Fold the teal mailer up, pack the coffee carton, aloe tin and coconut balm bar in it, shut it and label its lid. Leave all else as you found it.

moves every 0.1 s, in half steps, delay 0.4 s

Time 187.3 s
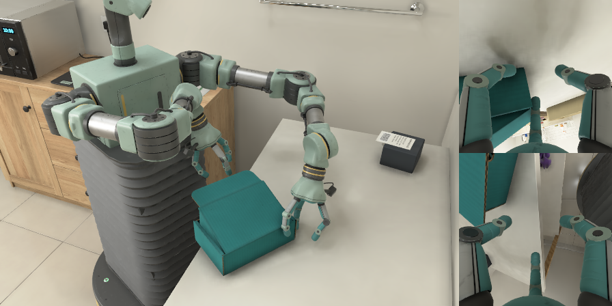C534 R487684505538591487453532582084t500450647i543525647m457525647e454618445 L540700452477588458588501453070t500543646i537479646m463479647e549638547

R511534477
R515530473t500499500
R518524467t500497500
R522516463t500495500
R523508458500502500500t500493500 Lm503492500
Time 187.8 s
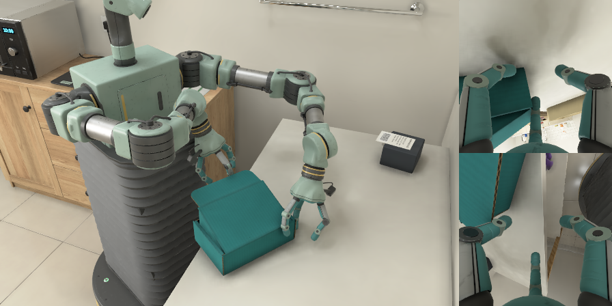C534 R490687500538591487453532582083t500451647i543525647m457525647e452621442 L540700453477588458588501453070t500543646i537479646m463479647e549638548

R524500457t500492500 Lm504490500
R523494458t500492500 Lm504489500
R523492458t500493500 Lm504489500
R523492461 Lm503491500
R516494471 Lm503490500
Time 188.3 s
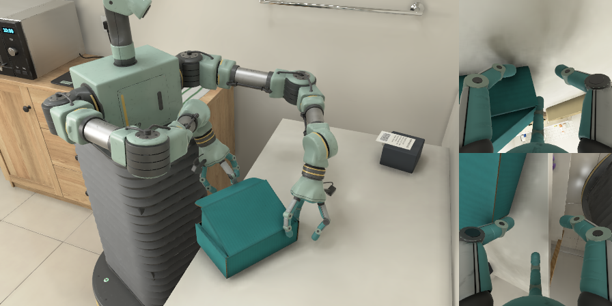C534 R493692495539591486453533582081t500454646i543525647m457525647e449624438 L540700453477588458589501454069t500543646i537479646m460485646e549638547

R508494483
Rt500498501e493496493 Lm503491500
Lm503492500
hold
Rt500499500
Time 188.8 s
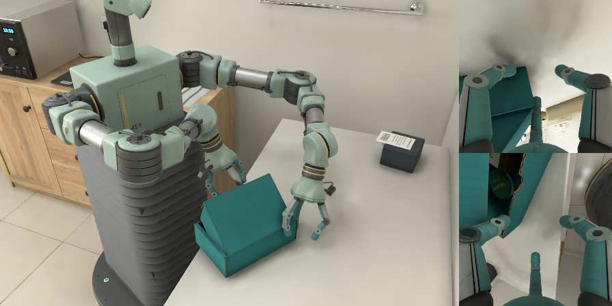C534 R498691487538591485454533582086t500448646i543525647m457525647e445624434 L540699453477588458589501454070t500543646i537479646m462480646e549638548

Lm502495500
Rt500500499
R497502500
R494508500500496500500 Lm502496500
R492514500t500499500
R490518499500494500500 Lm502497500
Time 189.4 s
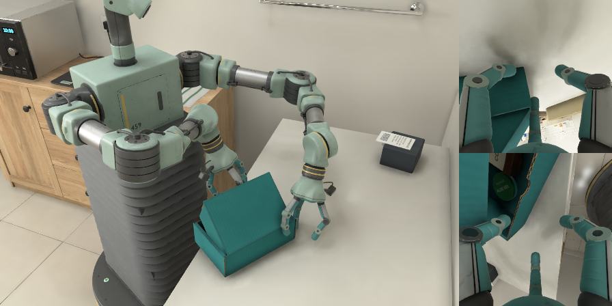C534 R498691487539591486454533582085t500449647i543525647m457525647e445623434 L540699453477588458589501454070t500543646i537479646m463477647e549638548

R490514499503494500500t500500501 L497478500503500497500
R490510499 L501442496511496494500m501498500
R493504499t500501500 L496406502521496490500
R494504500501500501500 L486382517529498489500m500499500
R496504499t500503500 L470384543535500489500m499503500
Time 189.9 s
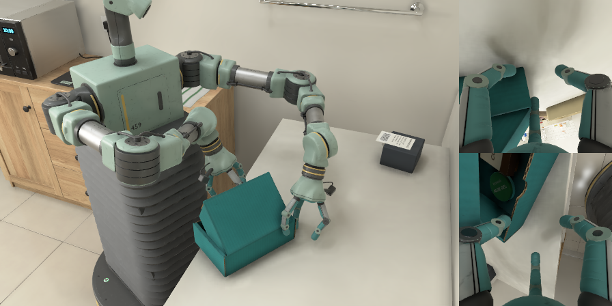C534 R498693487539591486452533581085t500449646i543525647m457525647e445625434 L540699453477588458589501454070t500543646i537479646m463477647e549638548

Rt500504500 L454400566538502489500m498503500
L447438576532502492500m499503500
Rt500505500 L451484569522500494500
Rt500505500 L460524559m500501500
Rt500505500 L467546549
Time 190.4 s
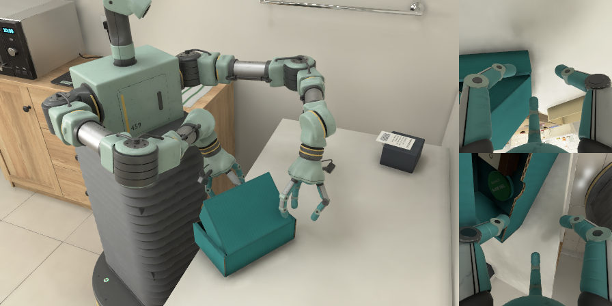C534 R497694487540591487451533580086t500447647i543525647m457525647e444625433 L538682457483594472589503455070t500543646i537479646m464476647e547624544

Rt500505500 L471548539
Rt500505500
L488522513m503497500
Lm504496500
hold
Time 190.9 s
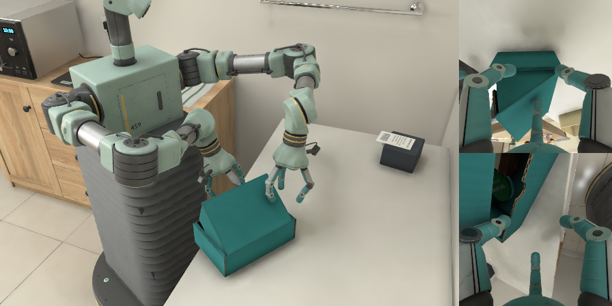C534 R497694487540591487451533580085t500449646i543525647m457525647e444625433 L530681469486598483590505456071t500543646i537479646m459482646e548617548

Lm505495501
hold
Rt500502501 Lm506494501
R493496504
R486484512t500501501 Lm506493500
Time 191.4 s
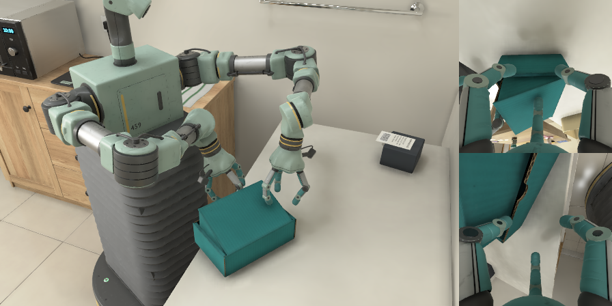C534 R497694486540591487451533580083t500451646i543525647m457525647e444625433 L529684471486598483590506456071t500543646i537479646m459483646e549619550

R475474529 L494512506m507492500
R464466549 L490528510m507492500
R462466555t500498500 L488540513
L489546512
R484488520t500498499 L492540509m503498500
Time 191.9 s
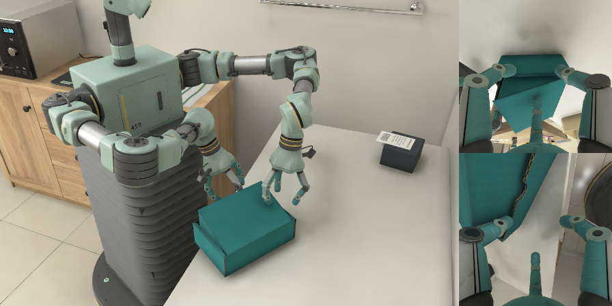C534 R496693487539591487451533581082t500453647i543525647m457525647e444625433 L529684471486598484590506456070t500543646i537479646m461480647e549619550

hold
R496496502
Lm502499500
Lm501500500
Lm501500501
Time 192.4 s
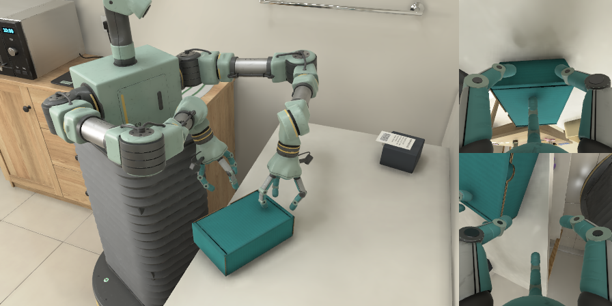C534 R491688495539591487451532581084t500451647i543525647m457525647e447621437 L528691473486598484590506456070t500543646i537479646m466474646e549623551

Lm501501501
Lm500502501
hold
Lm500503501e498514490
Lm499503502e501540496
Lm499504502e503560494
Lm498504502e498572496
Lm498504501e497578492
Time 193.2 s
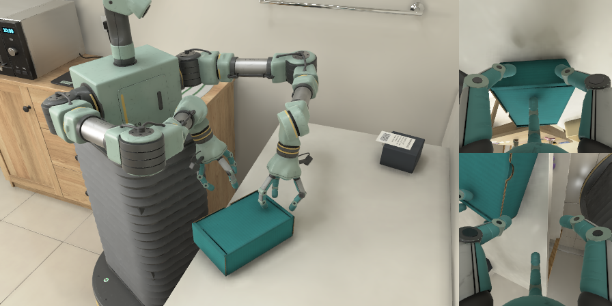C534 R491688495539591488451532581084t500450646i543525647m457525647e448621437 L527691473485597483589506456070t500543646i537479646m465475646e550624551

Lm497505501e494582492
Le491580489
Lm497505501e488578489
Lm496505501e486574486
Lm496506501e483574483
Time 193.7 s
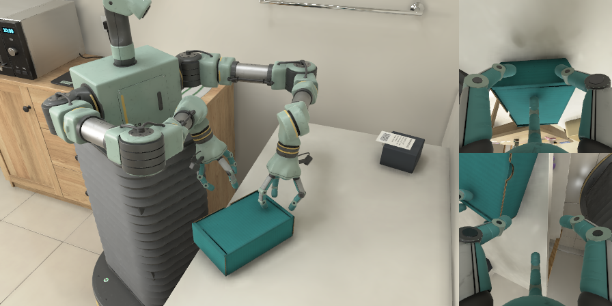C534 R491688495539591488451532581084t500450646i543525647m457525647e447621437 L527691473485597483589506455069t500543646i537479646m465476646e550633552

L500508497e480572481
Lm496506501e480566481
hold
Lm496506501
hold
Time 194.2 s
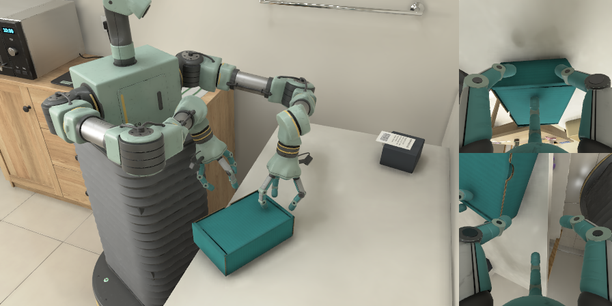C534 R491688495539591488451532581084t500450646i543525647m457525647e447621437 L527691473485597483589506455070t500543646i537479646m464477647e548647551

hold
hold
R471488470502504504500t500508500i494496500m507496500 L500466506501498493500t500493500i493503500m505506500
R445478439504508507500t500512500i490494500m510494500 L505430515500498489500t500488500i490505500m510507500
R420468413506512511500t500512500i490494500m510494500 L520418525495506479500t500488500i490506500m512505499
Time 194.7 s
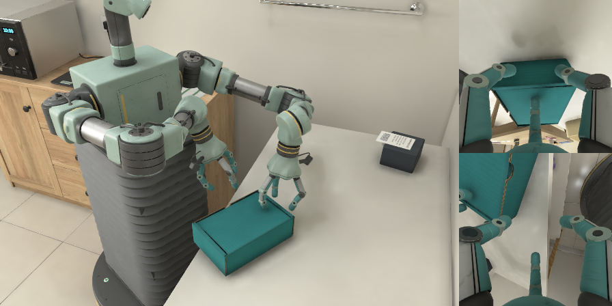C534 R491688495539591488451532581084t500450646i543525647m457525647e447621437 L527691473484597483589507455070t500543646i537479646m463478647e546655549

R410464406506514511500t500512500i490494500m510494500 L536434529492516470500t500488500i490506500m512505500
R409462405506514511500t500512500i489494500m511494500e381474425 L552466533489526465500t500495500i496503500m505502500
R410464403506516514500t500512500i489494500m511494500 L562486531489530462500t500494498i492504497m508504497
R411464402506516514500t500512500i489494500m511494500 L564498528489532462500t500497500i497501500m503502500
R410464400506516514500t500512500i489493500m511494500 L564500525491532461500t500497500i497502500m503502500
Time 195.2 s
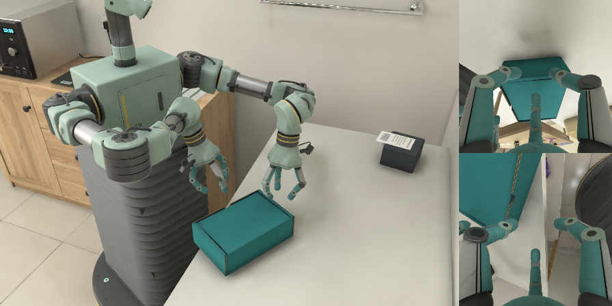C534 R483685485535593488453528584062t500462646i534520647m466520647e440620430 L529683476491598482589500454048t500531646i528484647m472484647e548650550

R408464402506514514500t500508500 L564502525491530461500i499501501
R408464402507514513500t500506498i491495496m509495496 L566502527491530461500t500494498i492505497m508504497e506506558
R410464403507514513500t500503500i497498499m503498499 L564502528489530462500t500500501i499501500m501500500
R410464403507516513500t500505498i493496497m506496497 L566502527489532462500t500497499i495502498m505503498
R410464403506516514500t500510495i487492493m513492493 L566502527488532461500t500502501i503498502m497498502
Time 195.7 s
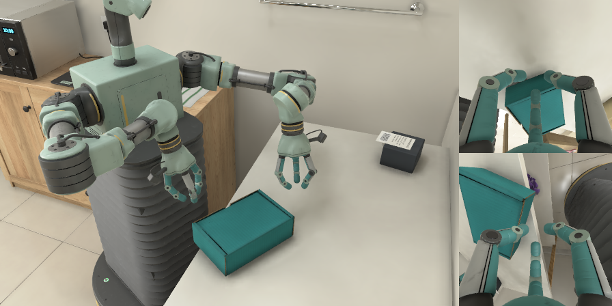C534 R466679466525596489460521589026t500481647i519511647m481511647e415615416 L542681481512596475575475438032t500524646i521488646m479488646e551644560

R410464403506516514500t500501500i500500501m500500501 L567504528488532461500
R410464403506514514500t500504499i496498498m504498498 L567504528488530461500t500502501
R410464403506514514500t500493503i507504504m493504504 L567504528488530461500
R410464403505514513500t500496502i504503503m496502503 L566504527489532462500
R414466407505514513500e404490522 L567504528489532462500
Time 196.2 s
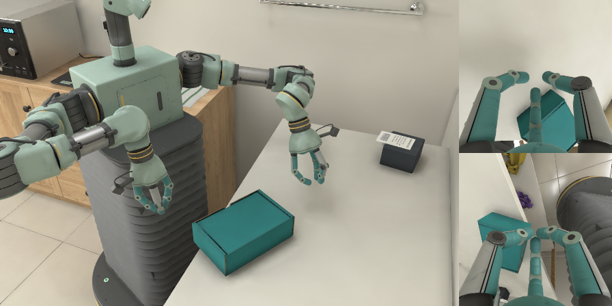C534 R448672446516598491468513594001t500491643i507504642m493504642e385613410 L556681486530588464551453427026t500521646i518489645m482490646e552645573

R438476432t500499501 L567504528489532462500
R464486463503506506500 L567502528488530461500
L569504529488530461500
L569504529488532461500
L569504529488532461500
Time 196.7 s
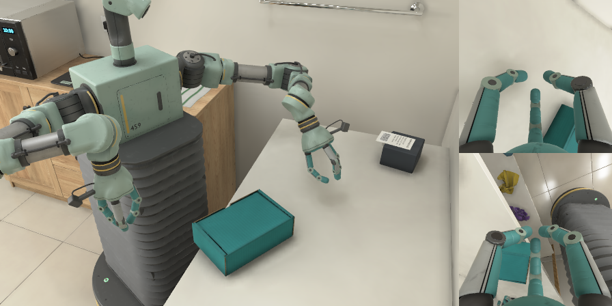C534 R431665427507600494476507597013t500485646i512507646m487507646e360612412 L570682491542576450520438424030t500523647i520488647m480488647e550648588

L567504528488532461500
L567504528488532461500
L567502528488532461500
L567502528489532462500
L564502528489530462500
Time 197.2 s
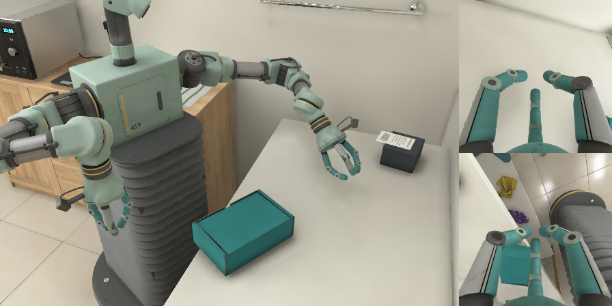C534 R428664424505600495478506597013t500485646i513508647m487507647e356611414 L584683496547559435487432428030t500523647i520488647m480488647e546649603

L553502523491524469500
L539500517492518476500
L529498511494514483500
L518500504494512486500e511476486
L517500502495512487500e512460481
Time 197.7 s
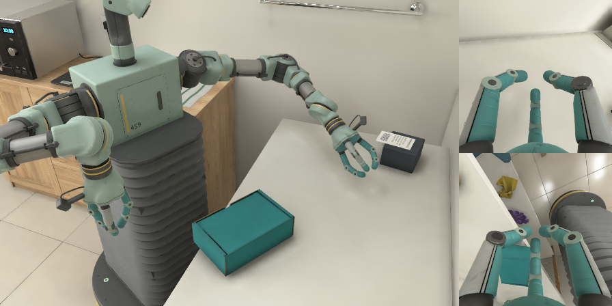C534 R428664424505600495478506597013t500485646i513508647m487507647e356611414 L598684501545542421455435439030t500523647i520488647m480488647e543648610

L521498509495510487500e515452478
L532498516494508483500e519444471
L537498522494512480500
L540500522494516478500
L533500518497516480500
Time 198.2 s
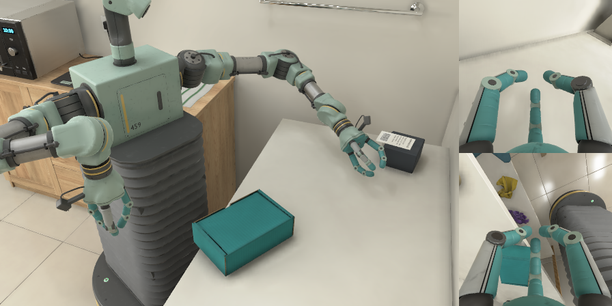C534 R428664424505600495478506597013t500485646i513508647m487507647e356611414 L603685502541534415442438447030t500523647i520488647m480488647e544644610

L519500512
hold
L500498503
hold
hold
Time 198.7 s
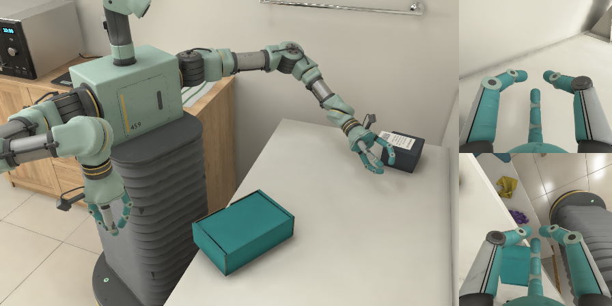C534 R428664424505600495478506597013t500485646i513508647m487507647e356611414 L611685505537525411430445455030t500523647i520488647m480488647e547636605

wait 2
B500500504
B500500516
B500500533
B500500549
B500500561
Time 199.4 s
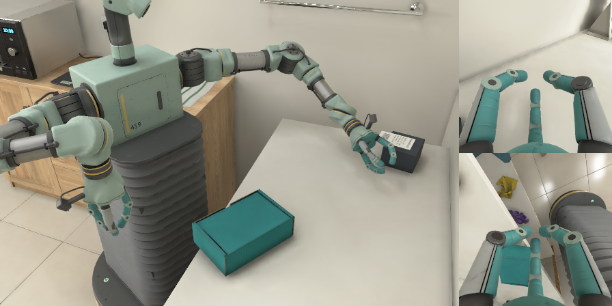C534 R428664424505600495478506597013t500485646i513508647m487507647e356611414 L611685506536525410428446456030t500523647i520488647m480488647e547635603

B500500567
B500500567
B500500563
B500500554
B500500540
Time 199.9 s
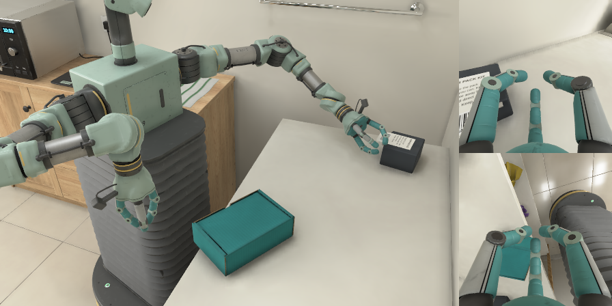C534 R447664427505600496462506593013t500485646i513508647m487507647e374611407 L615685537550525417436446445030t500523647i520488647m480488647e538635621

B500500522
hold
hold
hold
hold
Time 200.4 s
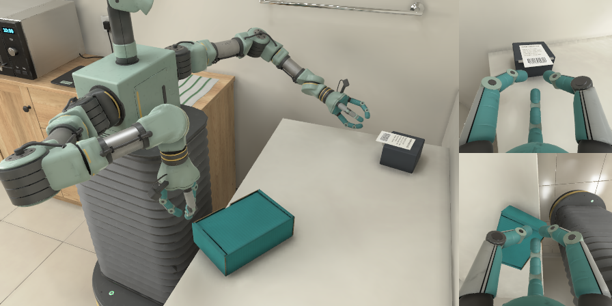C534 R469664436506600497445506584013t500485646i513508647m487507647e403611402 L612685576565525428448446434030t500523647i520488647m480488647e519635645

hold
L500496489500502500500
L502496477
L501496476
L501496484500502500500
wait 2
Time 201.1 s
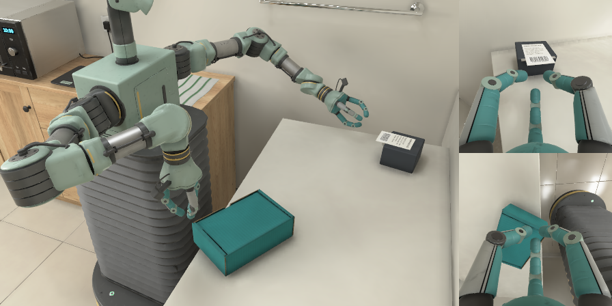C534 R469664436506600497445506583013t500485646i513508647m487507647e405611401 L612685577565525428448446434030t500523647i520488647m480488647e518635646

hold
hold
L520506470
L541516442
L555522422
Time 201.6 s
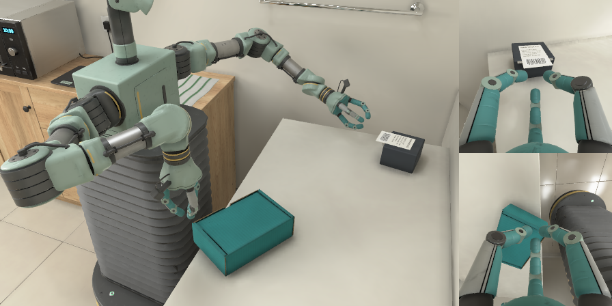C534 R469664436506600497445506583013t500485646i513508647m487507647e405611401 L613685574564525428447446434030t500523647i520488647m480488647e519635644

L556522424
L551518432
L544514445
L527508463
L514504480
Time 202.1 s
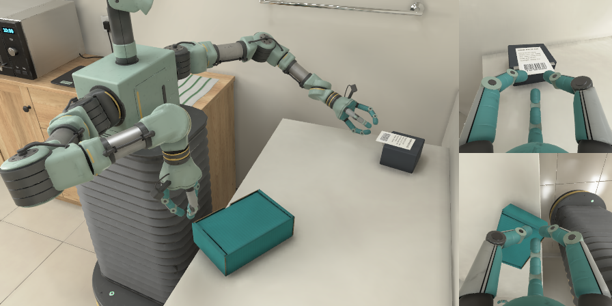C534 R469664436506600497445506583013t500485646i513508647m487507647e405611401 L620688564564525427447446435030t500523647i520488647m480488647e527638633

hold
hold
hold
Lt500496500i497502500m504503500
Lt500495500i496502500
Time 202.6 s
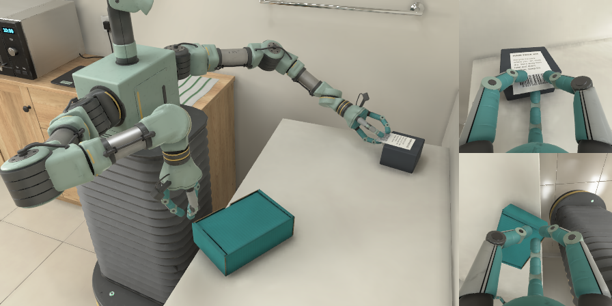C534 R469664436506600497445506583013t500485646i513508647m487507647e405611401 L626690557564525427447446435030t500523647i520488647m480488647e531641624

Lt500495500i496503500m505503500
L497496500t500495500i496503500m505503500
Lt500495500i496503500m505503500
Lt500495500i495502500m505503500
Lt500495500i495502500m505503500
Lt500495500i495502500m505503500
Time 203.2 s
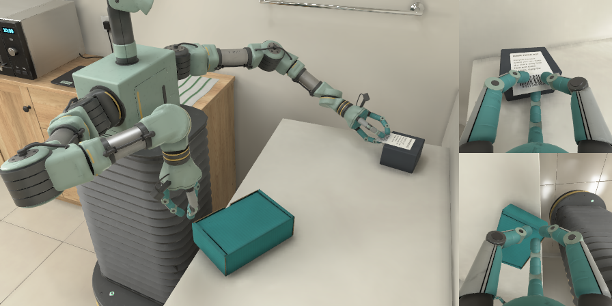C534 R469664436506600497445506583013t500485646i513508647m487507647e405611401 L626691557564525428447446435020t500518647i516491647m484491647e531641623

Lt500495500i495503500m505503500
Lt500495500i495503500m506503500
Lt500497500i494503499m501501499
Li497501498m504502497
Lt500495497i492503495m510506494
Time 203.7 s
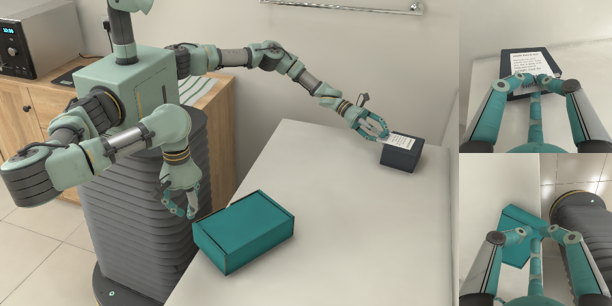C534 R469664436506600497445506583013t500485646i513508647m487507647e405611401 L626690557564525428447446434006t500510647i511494647m491495647e531641623

Lt500491494i488506492m515509491
Lt500489493i486507491m517510489
Lt500493496i490504494m512507493
hold
hold
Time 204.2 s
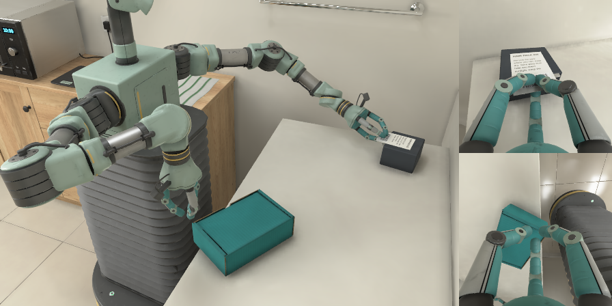C534 R469664436506600497445506583013t500485646i513508647m487507647e405611401 L626690557564525428447446435001t500507647i508497647m492496647e531641623

hold
hold
Lt500492496i489504494m512508492
Li489505494
hold
Lt500491495i487505493m514509491
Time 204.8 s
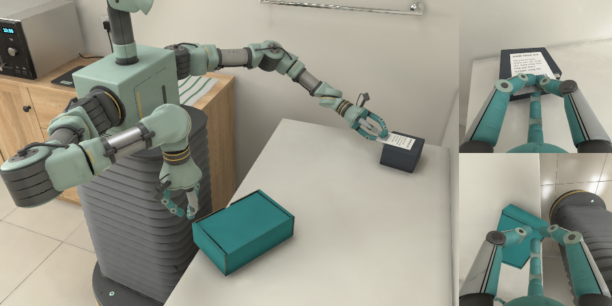C534 R469664436506600497445506583013t500485646i513508647m487507647e405611401 L626690556564525428447446435000t500507646i507497646m493496647e531641623

L497494500
L497478500501500501500t500490494i486506492m515509490
L497458500503500503500
L497436500504500504500
L497418500504500504500
L497402500503500506500m519512488
L492410503506500508500m516509489
L497408500507500513500t500494498i492505495m512507493
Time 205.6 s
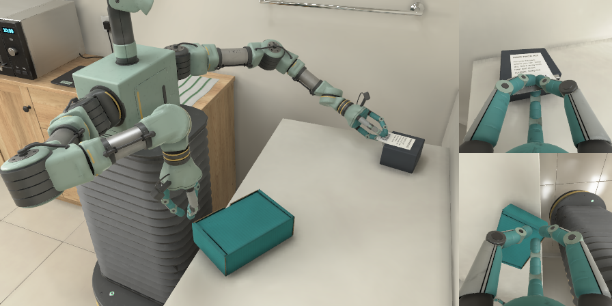C534 R469665436506600497445506583013t500485646i513508647m487507647e405611401 L626689556564526428448446434000t500506646i506497646m492495648e531639624

L500412497507500513500
L500432500507500510500t500494497e501430479
L499458501e498466490
Le500490494
hold
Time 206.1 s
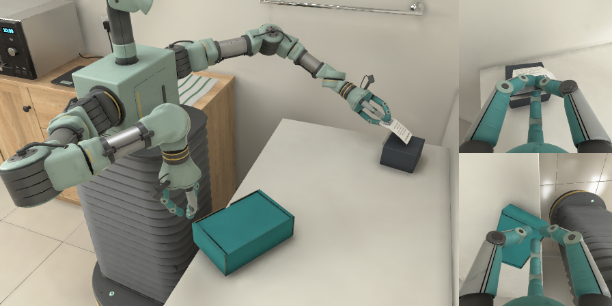C534 R469664436506600497445506583013t500485646i513508647m487507647e405611401 L626673557562531429450445433000t500506645i506497646m493496648e531624625

hold
hold
R533508477501514496500 L468492467500506500500
R570518453503526494500 L440488435500512500500
R599528434504538493500 L417484407500518500500
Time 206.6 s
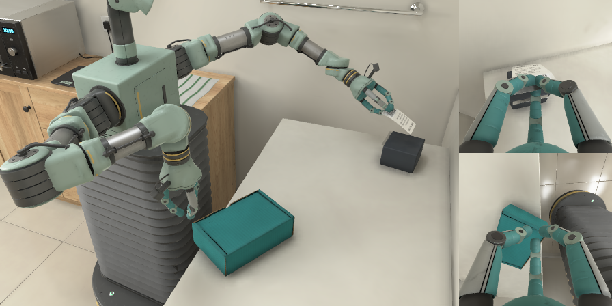C534 R469664436506600497445506583013t500485646i513508647m487507647e405611401 L627665557561536430453446431000t500506646i506497646m492496648e530615624

R611532427504542490500 L410484398500520500500
R614532424504544490500 L406484396500520500500
R614532424503544489500 L404482395500520500500
R614530424503544489500 L403482396501520501500
R610530428503542489500 L404482395501522501500
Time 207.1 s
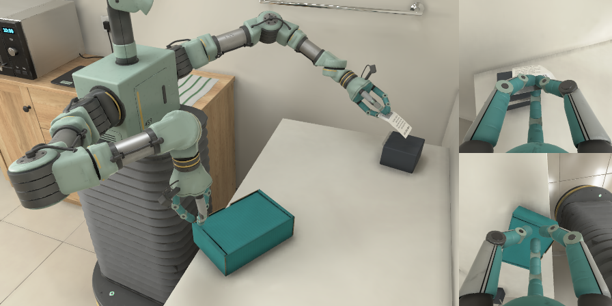C534 R477667431508600498454505589013t500485646i513508647m487507647e409612402 L620664549558536427449445433000t500506646i506497646m492496648e530614625

R579520449503530491500 L404482395501522501500
R545512471 L404484395500522500500
L404484395500520500500
L404484395500520500500
L404482395500520500500
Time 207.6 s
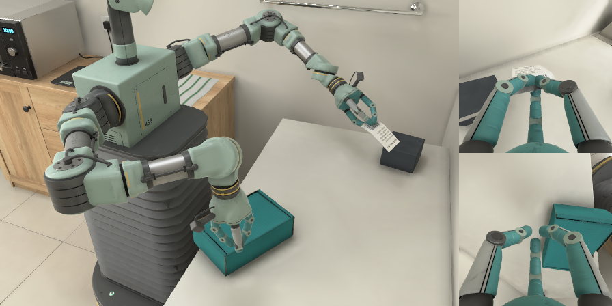C534 R500673416513599498483505598013t500485646i513508647m487507647e423617403 L602661528547537420441446440000t500506646i506497646m492496648e530612624

L404484395500522500500
L406484396500522500500
L406484396501522501500
L406484396501520501500
L404484395501520501500
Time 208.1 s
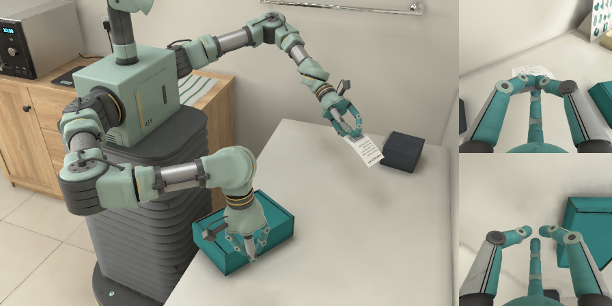C534 R506675412515599497490504599013t500485646i513508647m487507647e427619404 L583658506535538414434446449000t500506646i506497646m492496648e532613617

L404484395500520500500
L405484393500520500500
L406484396500520500500e505488405
L406484396500520500500
L406482396500520500500
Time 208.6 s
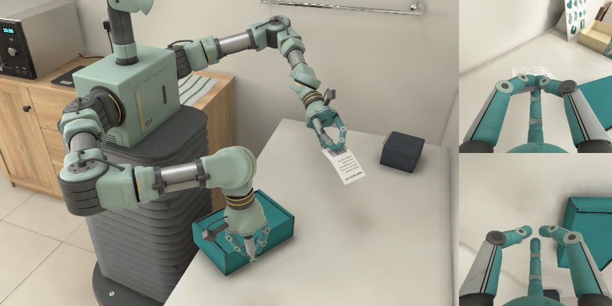C534 R506675412515599497490504599013t500485646i513508647m487507647e427619404 L565656485523539411427446458000t500506646i506497646m492496648e536612604

L406484396500520500500
L406484396500520500500
L411484402499520501500
L435488429
L462492461500508500500
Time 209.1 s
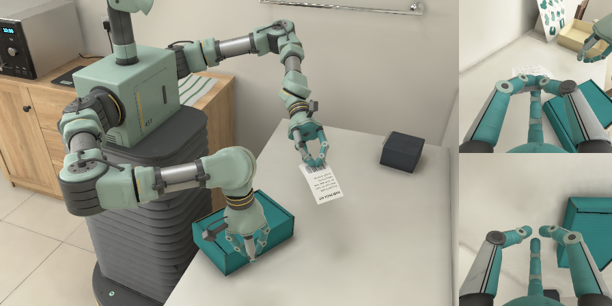C534 R506675412515599497490504599013t500485646i513508647m487507647e427619404 L547653464510539408422446468000t500506646i506497646m492496648e537610586

hold
hold
hold
hold
L497498503
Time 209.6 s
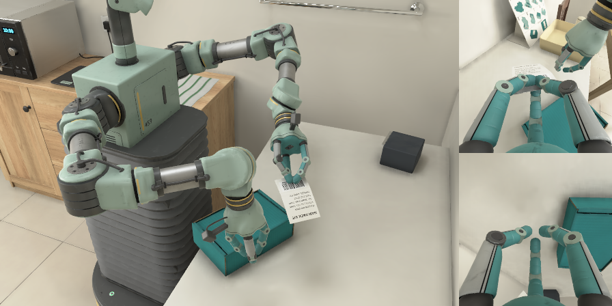C534 R506675412515599497490504599013t500485646i513508647m487507647e427619404 L531651446499539408419445477000t500506646i506497646m492496648e534608569

hold
R499496504 L497498506
R500494506 L499498507
hold
hold
hold
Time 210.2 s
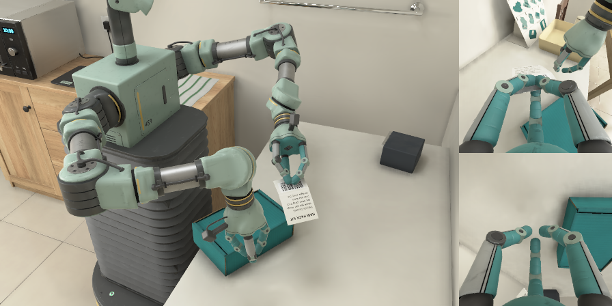C534 R506675412515599497490504599013t500485646i513508647m487507647e427619404 L531651446499539408419446478000t500506646i506497646m492496648e534607568

hold
L499498504 B498498502
B492492508
B483483517
B474475525
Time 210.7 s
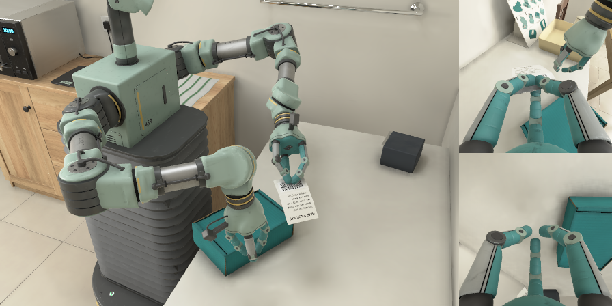C534 R506675412515599497490504599013t500485646i513508647m487507647e427619404 L531651446499539408419446478000t500506646i506497646m492496648e534608568

B467467532
B461460537
B457455542
B455453545
B455452546
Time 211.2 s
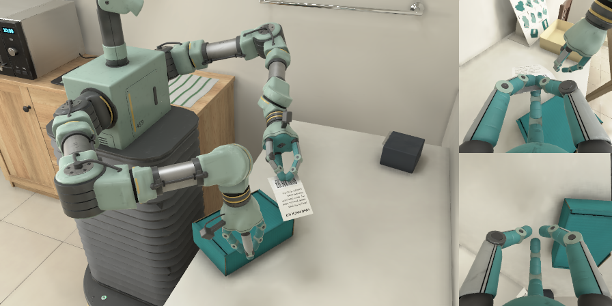C534 R503675415515599498485504599013t500485646i513508647m487507647e425618402 L526651450504539408421445473000t500506646i506497646m492496648e525608571

B455454544
B458457541
B462461537
B468467532
B475475524
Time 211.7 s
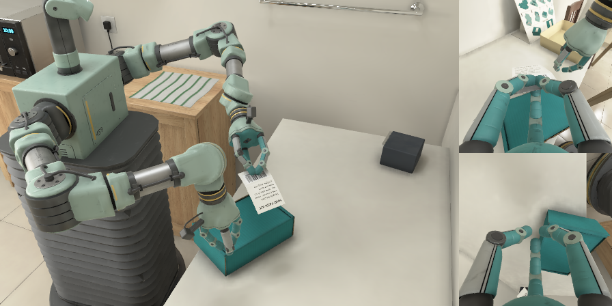C534 R490675417515599501468504595013t500485646i513508647m487507647e415619392 L506651456520539410426446460000t500506646i506497646m492496648e481608576

B484484515
B493493507
hold
hold
hold
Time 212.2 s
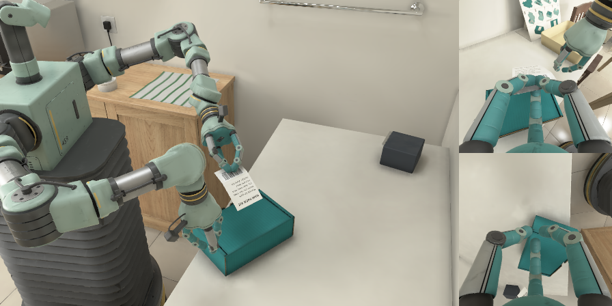C534 R482675418515599503458504591013t500485646i513508647m487507647e411619386 L494651458529539413431446452000t500506646i506497646m492496648e459608576

hold
hold
hold
hold
hold
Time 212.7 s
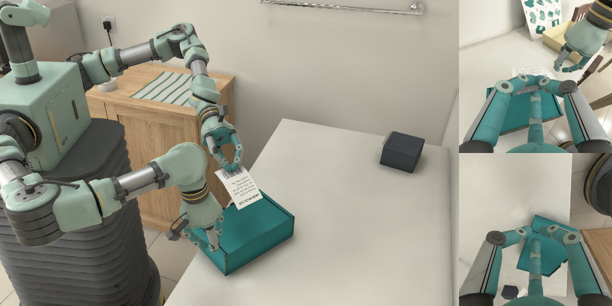C534 R483675419515599502458504591013t500485646i513508647m487507647e410619385 L495651460529539413431445452000t500506646i506497646m492496648e456608576

L499534504
L497568506500498500500
L497602509500496500500
R503498506 L500610508
R529502533 L500608508497496500500
